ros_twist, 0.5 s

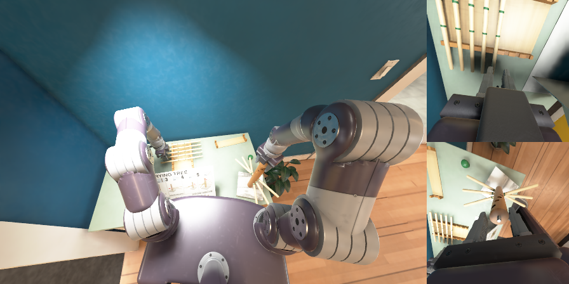R 323 -202 326, 1 0 -100, -75 -66 -1, 47. L 439 351 115, -1 -1 -100, -97 -24 1, 23. Base. Camera 14 6 933, 57 4 -82, 8 -100 0

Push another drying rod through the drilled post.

right_twist: {linear: {x: 0.000, y: 0.001, z: 0.000}, angular: {x: 0.00, y: 0.00, z: 0.00}}
right_gripper: {position: 0.047}
left_twist: {linear: {x: 0.004, y: 0.047, z: -0.078}, angular: {x: -0.01, y: 0.01, z: 0.02}}
left_gripper: {position: 0.023}
cmd_vel: {linear: {x: 0.000, y: 0.000}, angular: {z: 0.000}}
